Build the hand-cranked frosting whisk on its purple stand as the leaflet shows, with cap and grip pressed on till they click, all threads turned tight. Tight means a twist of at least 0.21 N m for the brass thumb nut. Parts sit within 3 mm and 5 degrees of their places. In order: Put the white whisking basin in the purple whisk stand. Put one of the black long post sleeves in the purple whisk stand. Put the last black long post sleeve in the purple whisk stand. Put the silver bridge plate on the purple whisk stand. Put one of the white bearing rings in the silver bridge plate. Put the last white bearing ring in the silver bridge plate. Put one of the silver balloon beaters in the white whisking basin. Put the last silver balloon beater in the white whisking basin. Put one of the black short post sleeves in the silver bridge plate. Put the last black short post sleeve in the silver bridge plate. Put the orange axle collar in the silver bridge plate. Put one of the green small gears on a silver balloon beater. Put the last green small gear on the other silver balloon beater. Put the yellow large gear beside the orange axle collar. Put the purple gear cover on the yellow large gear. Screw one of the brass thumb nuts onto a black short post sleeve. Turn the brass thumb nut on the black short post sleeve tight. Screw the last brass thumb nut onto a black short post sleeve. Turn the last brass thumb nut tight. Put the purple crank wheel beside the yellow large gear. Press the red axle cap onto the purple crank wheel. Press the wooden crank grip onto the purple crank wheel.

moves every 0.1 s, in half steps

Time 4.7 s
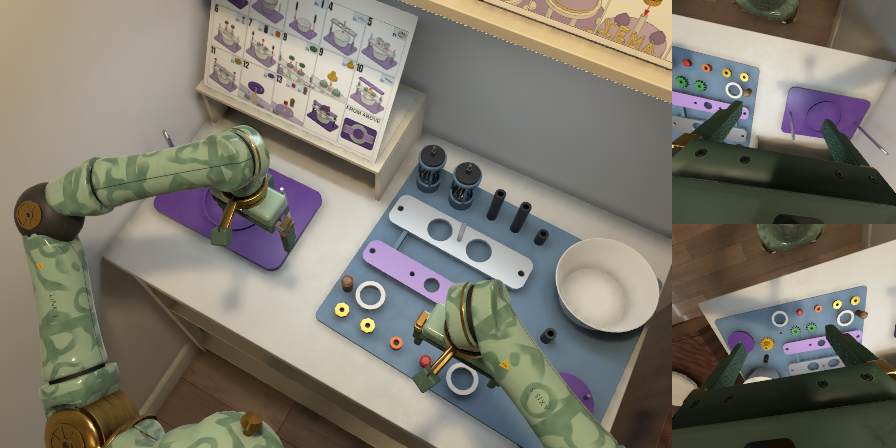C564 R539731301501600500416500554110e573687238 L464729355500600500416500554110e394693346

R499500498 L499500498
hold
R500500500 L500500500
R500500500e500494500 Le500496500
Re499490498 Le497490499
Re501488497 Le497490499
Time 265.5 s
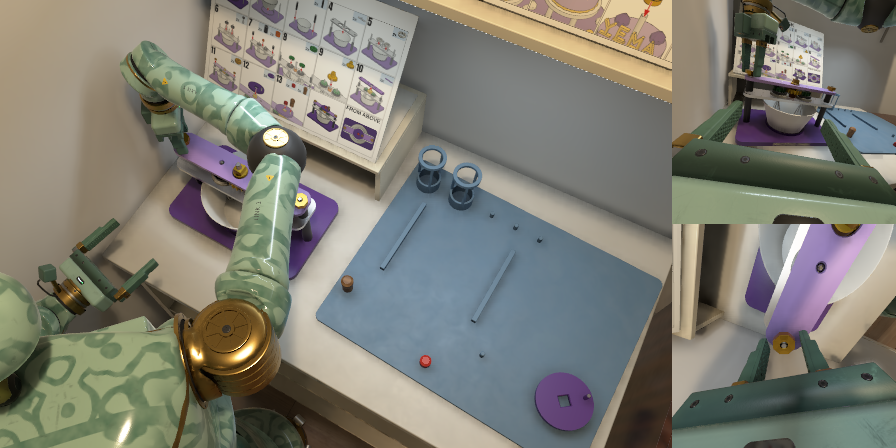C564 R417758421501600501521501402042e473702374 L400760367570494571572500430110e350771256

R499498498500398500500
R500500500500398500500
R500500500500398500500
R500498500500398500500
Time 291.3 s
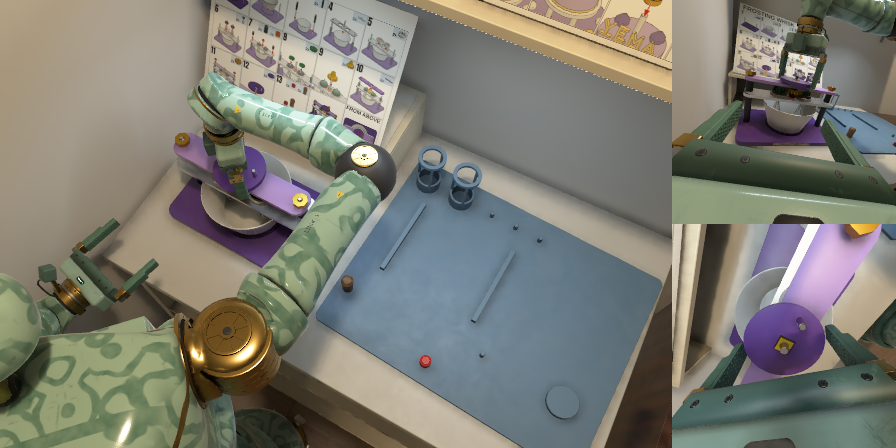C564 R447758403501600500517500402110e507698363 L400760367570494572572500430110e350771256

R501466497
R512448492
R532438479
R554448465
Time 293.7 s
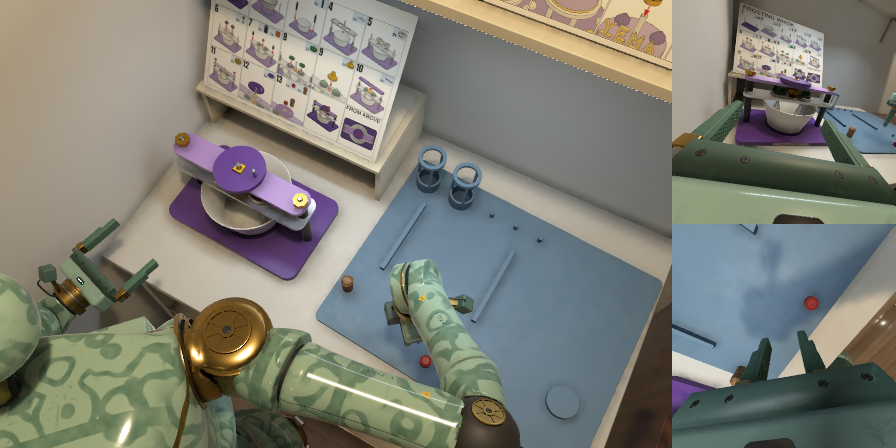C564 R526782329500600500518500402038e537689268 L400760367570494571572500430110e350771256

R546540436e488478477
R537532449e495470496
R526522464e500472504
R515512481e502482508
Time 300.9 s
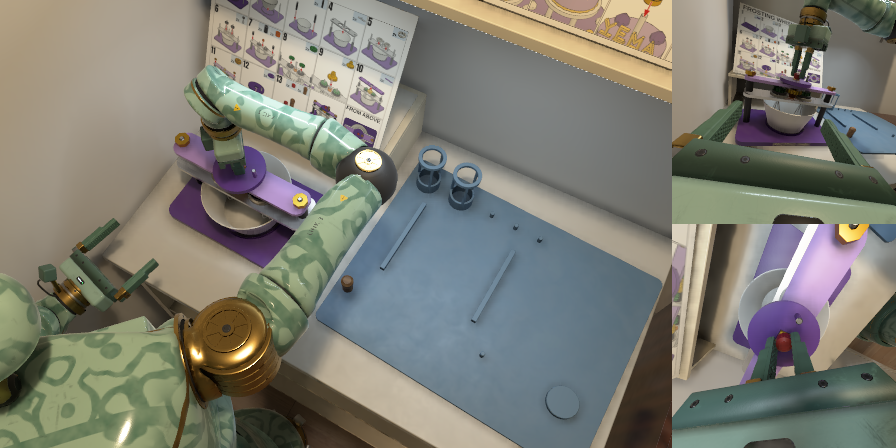C564 R448754402501600501517501402021e507700362 L400760367570494571572500430110e350771256

R500512500
R500516500
hold
hold
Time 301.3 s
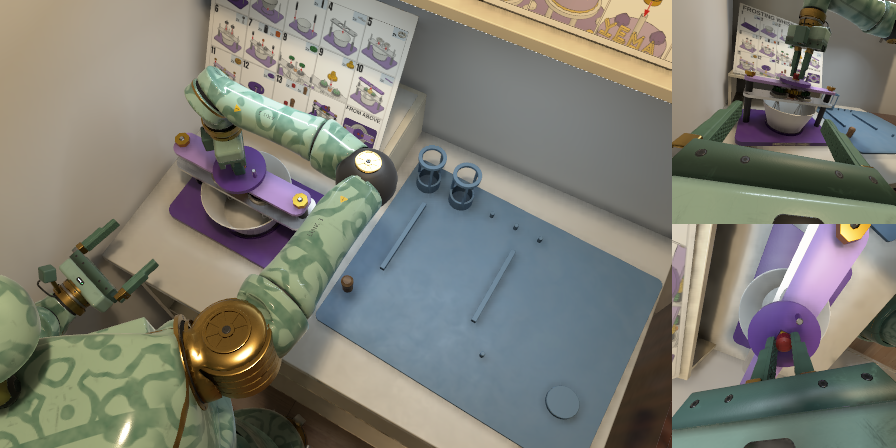C564 R448754403501600502517501402021e507700362 L400760367570494571572500430110e350770256

R501508497
R501502497
R499498498
R499494498
R499492498
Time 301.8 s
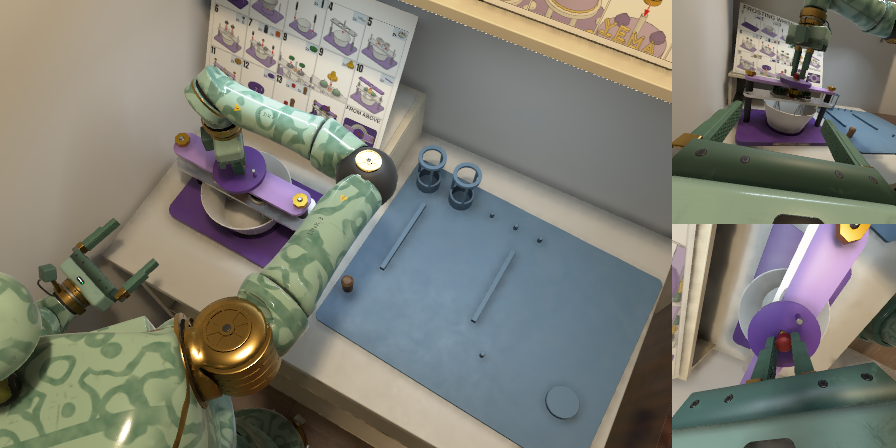C564 R448754403501600501517501402021e507700362 L400760367570494572572500430110e350771256

hold
hold
R499492498500500500514
hold
hold
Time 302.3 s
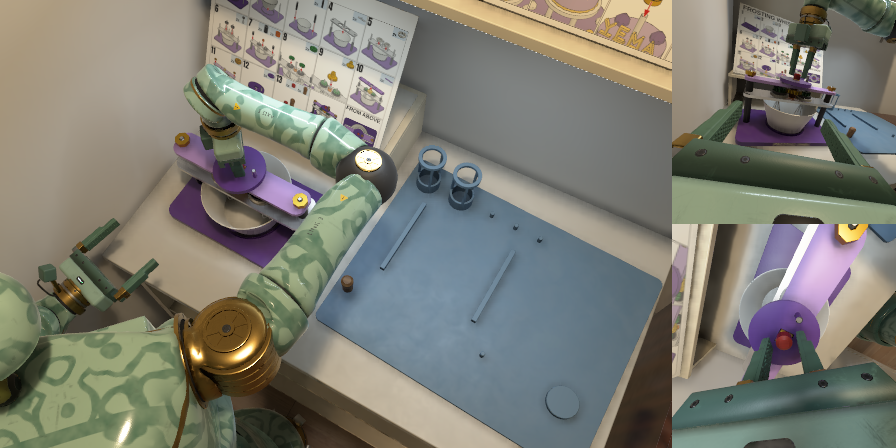C564 R447753402501600501517501402035e507699362 L400760367570494571572500430110e350771256

hold
R504490498
R504466495500498500500
R520456478
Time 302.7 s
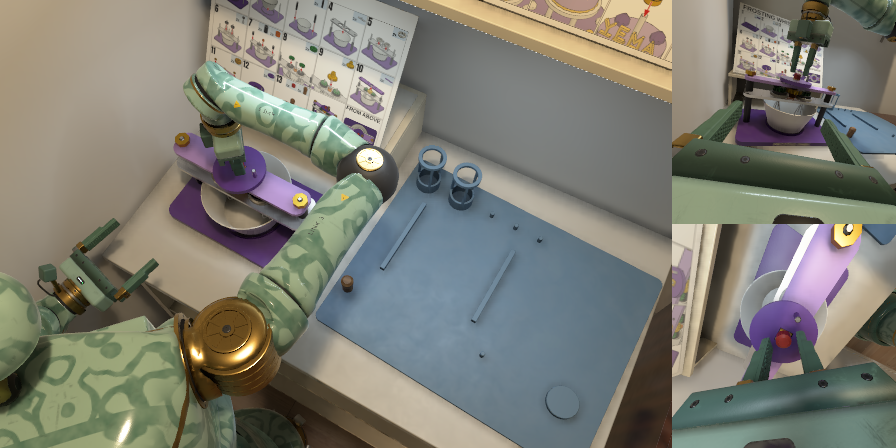C564 R448749402501600501518501402035e508698362 L400760367570494572572500430110e350771256

R549464455500496500500
R572480435498494501500
R581492426498494501500
R580504425500494500509
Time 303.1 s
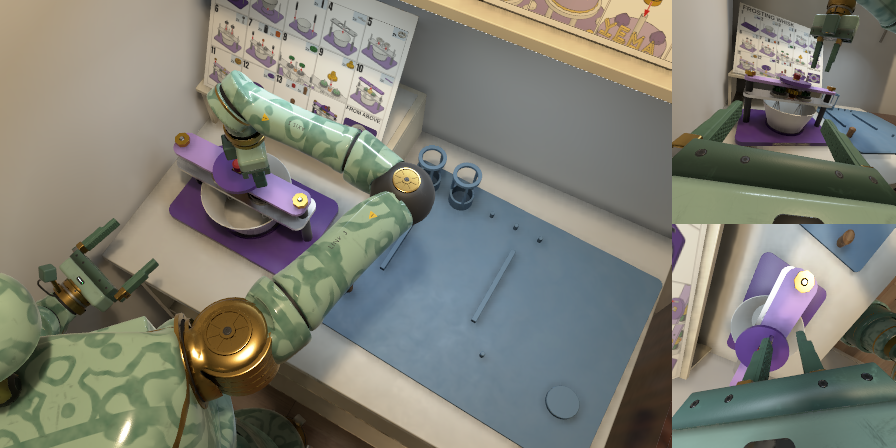C564 R462744390501600501521501402035e522695350 L400760367570494571572500430110e350771256

R579514426500494500500
R577526426497494499500
R574540430497494499500
R569556437498494501500
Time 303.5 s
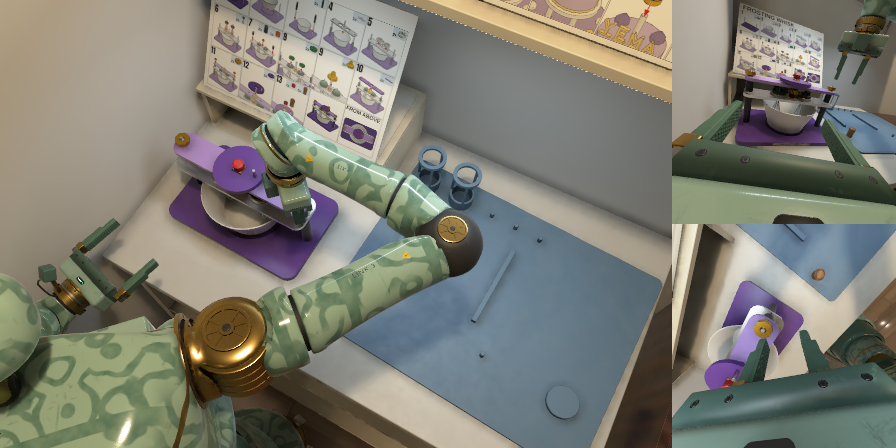C564 R478750374500600501526501403044e535693330 L400760367570494571572500430110e350771256

R559570445498494501500
R551580451499494498500
R548586457499494498500
R544584459500494500500
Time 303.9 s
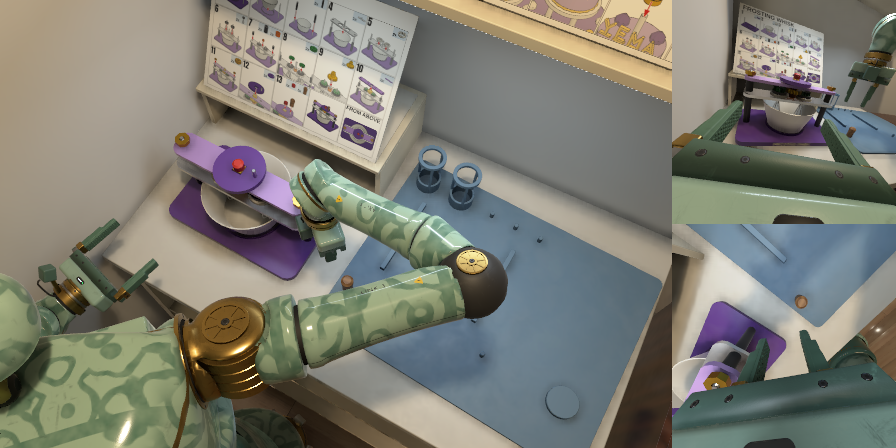C564 R490768363501600500531500405044e540691316 L400760367570494571572500430110e350771256

R540578464500494500500e507502474
R532562470500496500500e504504482
R523542479
R513524486
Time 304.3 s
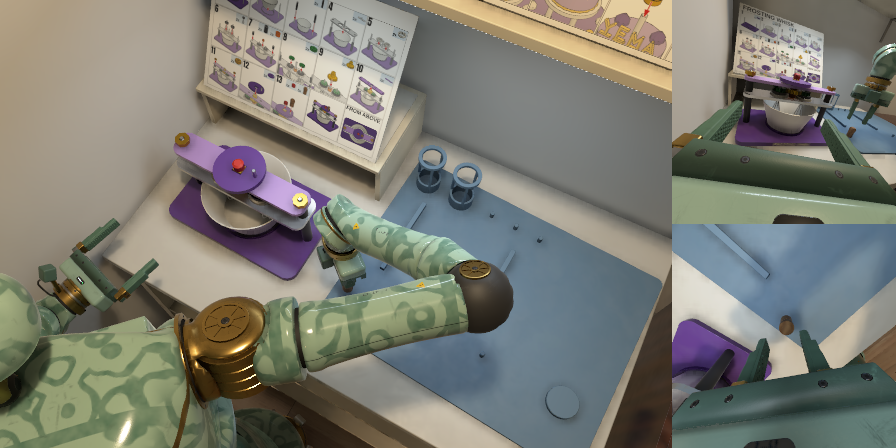C564 R498782357500600500534500406044e541691312 L400760367570494571572500430110e350770256

R504510495
hold
hold
hold
hold
